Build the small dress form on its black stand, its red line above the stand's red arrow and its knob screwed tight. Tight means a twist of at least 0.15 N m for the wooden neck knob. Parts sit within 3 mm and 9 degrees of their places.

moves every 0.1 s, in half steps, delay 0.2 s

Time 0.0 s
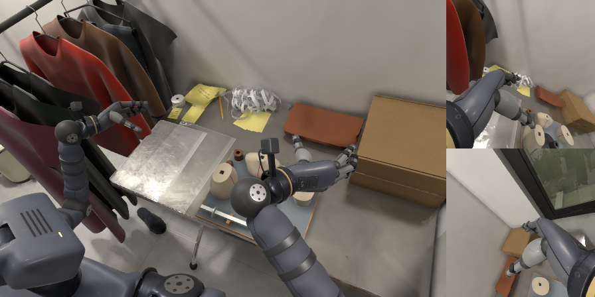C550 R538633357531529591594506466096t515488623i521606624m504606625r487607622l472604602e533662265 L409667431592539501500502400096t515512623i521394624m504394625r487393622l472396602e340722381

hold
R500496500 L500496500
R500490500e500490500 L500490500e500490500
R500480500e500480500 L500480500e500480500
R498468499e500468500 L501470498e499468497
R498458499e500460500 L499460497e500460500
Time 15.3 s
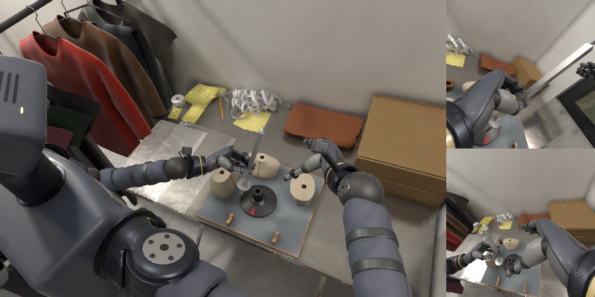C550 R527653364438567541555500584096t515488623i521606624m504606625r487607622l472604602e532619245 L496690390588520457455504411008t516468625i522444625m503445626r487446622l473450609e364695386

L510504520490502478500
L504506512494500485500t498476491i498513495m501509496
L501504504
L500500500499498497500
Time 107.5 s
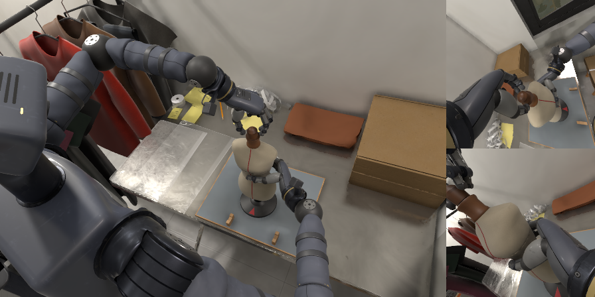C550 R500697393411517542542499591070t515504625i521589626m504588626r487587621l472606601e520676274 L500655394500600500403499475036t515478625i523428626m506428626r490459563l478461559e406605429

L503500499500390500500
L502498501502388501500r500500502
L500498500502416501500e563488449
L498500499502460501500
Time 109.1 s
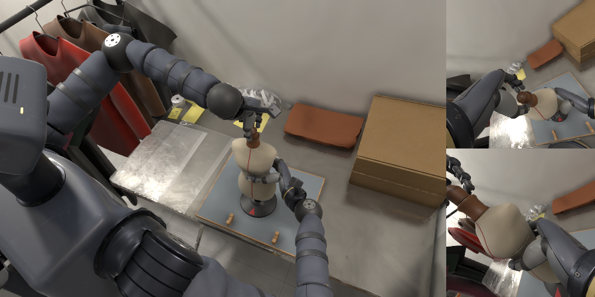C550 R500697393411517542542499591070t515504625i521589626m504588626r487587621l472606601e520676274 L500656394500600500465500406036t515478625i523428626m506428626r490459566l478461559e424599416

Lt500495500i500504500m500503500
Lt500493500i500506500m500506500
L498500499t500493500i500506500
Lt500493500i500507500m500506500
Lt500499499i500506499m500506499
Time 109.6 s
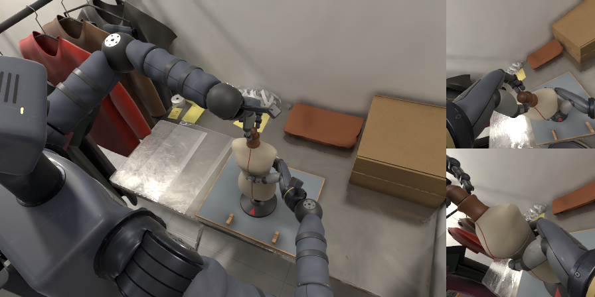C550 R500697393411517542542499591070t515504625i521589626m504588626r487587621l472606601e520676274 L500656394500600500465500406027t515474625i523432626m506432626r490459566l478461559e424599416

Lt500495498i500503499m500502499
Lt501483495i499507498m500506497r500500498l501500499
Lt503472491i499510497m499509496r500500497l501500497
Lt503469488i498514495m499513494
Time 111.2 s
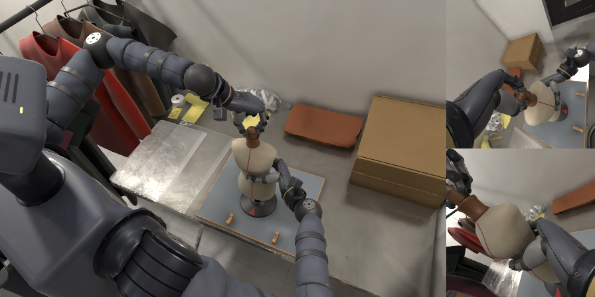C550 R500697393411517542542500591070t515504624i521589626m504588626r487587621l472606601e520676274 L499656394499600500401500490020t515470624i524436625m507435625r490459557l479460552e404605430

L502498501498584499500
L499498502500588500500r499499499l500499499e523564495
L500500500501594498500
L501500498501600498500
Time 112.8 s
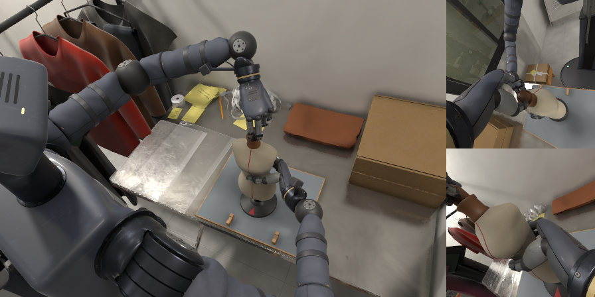C550 R500697393411517542542499591070t515503624i521589626m504588625r487586621l472606601e520676273 L500656394499600500478500598020t515470624i524436625m507435625r490457556l478458551e422622421

Li498511497
Lt502481494i498510497m500509497
L501496498500498500500t501491498i499504499m500504499
L498496499500496500500t500501500i500500499m500499500
L498496499500486500500t500502500i500498500m500498500
L498496499498476499500t500503500i500497500m500497500e475496517
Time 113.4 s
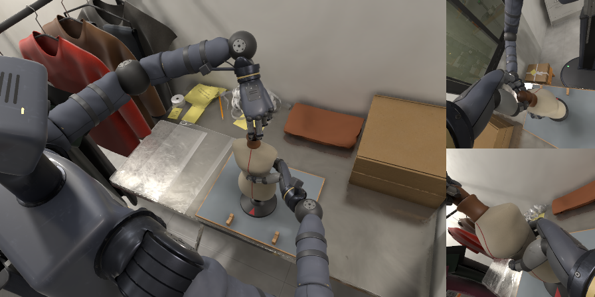C550 R500697393411517542542499591070t515503624i521589626m504588625r487586621l472606601e520676274 L500656394499600500476500597023t515472625i524435625m506434626r490457556l478458551e421621421

L497498501501448498500t500503499i500496500m500496499
L497500501500414500500t500506500i500494500m500495500r500502502l500501501
L497500501500400500500t500505500i500496500m500497500r500502506l501502505
L498500499500404500500t500503500r500500505l500502504e444464528
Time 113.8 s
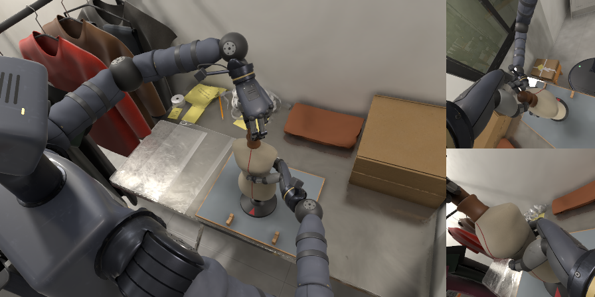C550 R500697393411517542542499591070t515504624i521589626m504588625r487586621l472606601e520676274 L500656394499600500442499582030t515476624i524430625m506430625r490458556l478458551e412621427

L501498498501408498500r500500503l501502504
L501498498499410497500r500500502l501501504
L501500498498410499500r500500502l501501504
L501500498498408499500r500500502e514466490
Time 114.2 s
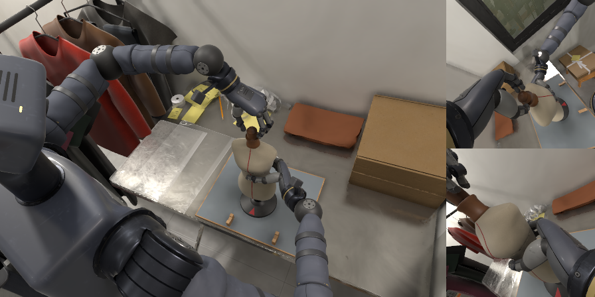C550 R500697393411517542542500591070t515504624i521589626m504588625r487586621l472606601e520676274 L500655394500600500404500527035t515478624i524428625m506428625r490459561l478461556e403612431

L500500500500406500500r500500502
L500500500500400500500r500500502l500500501
L503498499500394500500
L503500499500390500500r500500501e576472449
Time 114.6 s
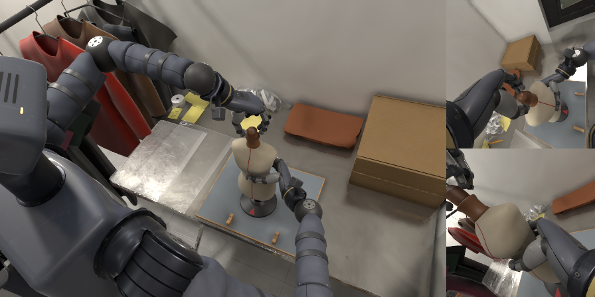C550 R500697393411517542542499591070t515504624i521589626m504588625r487586621l472606601e520676274 L499656394500600500409500459035t515478624i524428625m506428625r490459564l479461559e408605428

L500500500500388500500r500501501
L500498500501412503500
L498498499501456503500
L498500499
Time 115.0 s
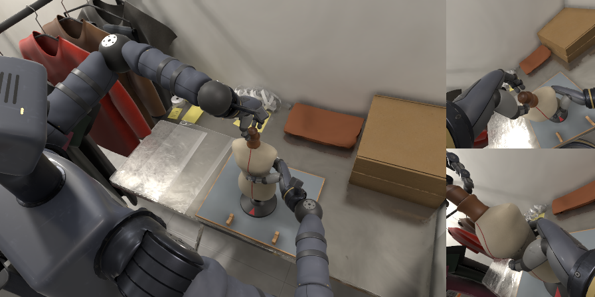C550 R500697393411517542542499591070t515504624i521589626m504588625r487586621l472606601e520676274 L500655394501600500463500407035t515478624i524428625m506428625r490460566l478461559e423602417

hold
hold
hold
hold
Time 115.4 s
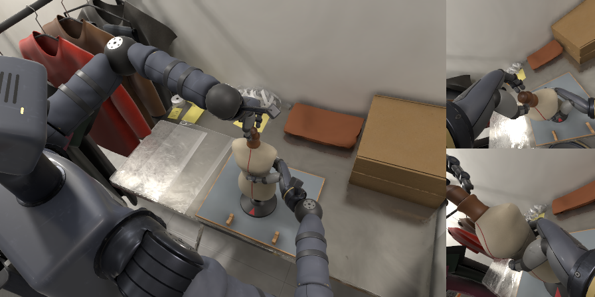C550 R500697393411517542542500591070t515504624i521589626m504588625r487586621l472606601e520676274 L500655394500600500465500406035t515478624i524428625m506428625r490460566l478461559e424602416

hold
hold
L497500501
L497502501
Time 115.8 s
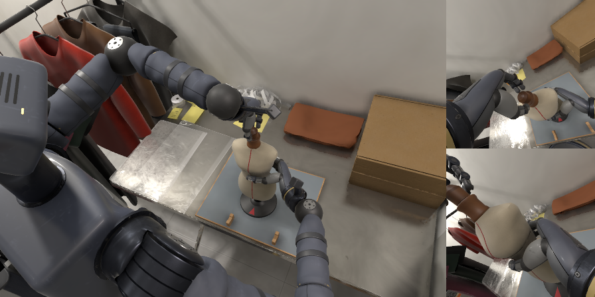C550 R500697393411517542542499591070t515504624i521589626m504588625r487586621l472606601e520676274 L500655394500600500465500406035t515478624i524428625m506428625r490460566l478461559e424602416

Rt502520500i499490500
hold
hold
Lt500495500i499505500m500505500
hold
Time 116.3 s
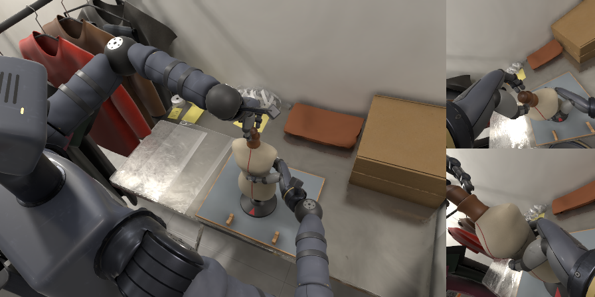C550 R500697393411517542542499591070t515504624i521589626m504588625r487586621l472606601e520676274 L500656394500600500465500406035t515478624i524428625m506428625r490460566l478461559e424602416

Lm500505500
Lt500496500i500505500m500505500
Lt500496500m500505500
Lt500501500i500505500m500505500
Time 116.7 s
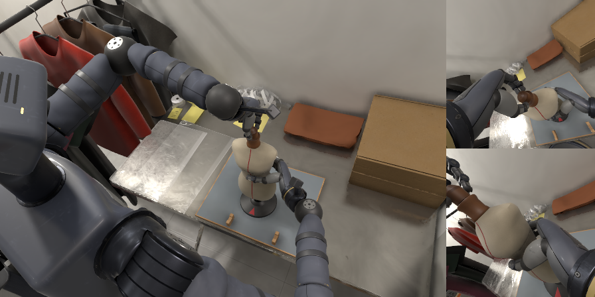C550 R500697393411517542542499591070t515504624i521589626m504588625r487586621l472606601e520676274 L500656394500600500465500406025t515474624i523433625m506434626r490460566l478461559e424602416

Lt501494498i500502499m500503498
Lt502483495i499507498m500507497r500500498l501499498
Lt503472490i498510496m499510494r500500497
Lt503472490i498512496m499512495l501499497
L498498499500504500500i498513495m499513494r500500497
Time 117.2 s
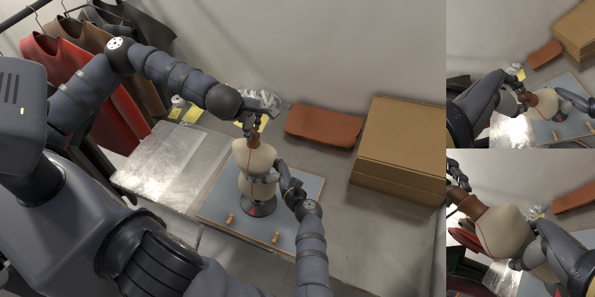C550 R500697393411517542542499591070t515504624i521589626m504588625r487586621l472606601e520676274 L500656394500600500465500406021t515472624i524436625m506436625r490460565l479461558e424602416

L498498499500510500500r500500497l500500498
L500500500498536499500l500500498
L500500500498576499500t502474491r500500497l500500498e444502543
L497500501500604500500
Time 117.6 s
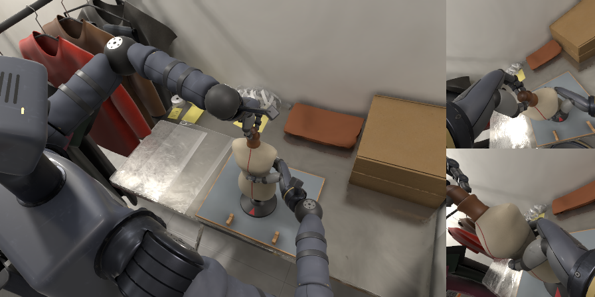C550 R500697393411517542542499591070t515504624i521589626m504588625r487586621l472606601e520676274 L500656394500600500459500409020t516471624i524436625m505437625r490460561l479460556e422603419

L496500501500614500500m500512495r500499497l500499498
L497500501498608499500e432522541
L500500500499598497500e447510527
L501500498499592497500t501474490i498514496r500499498l500499498
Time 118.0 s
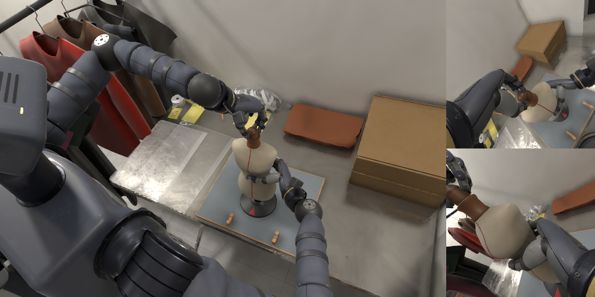C550 R500697393411517542542499591070t515504625i521589626m504588625r487586621l472606601e520676274 L499656394499600500408499460020t516471624i524435625m505437625r490459558l478460553e407606429

L501498498500588500500
L500498500500588500500
L500500500500588500500r500498499e516540497
L500500500500590500500
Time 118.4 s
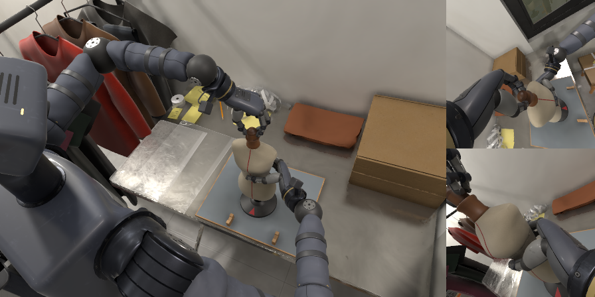C550 R500697393411517542542499591070t515504625i521589626m504588625r487586621l472606601e520676273 L499656394499600500403499525019t515471624i524435625m505437625r490458556l478458551e403612431

L501498498500592500500
L501500498500600500500e568524466
L501498498500604500500
L501498498500576500500
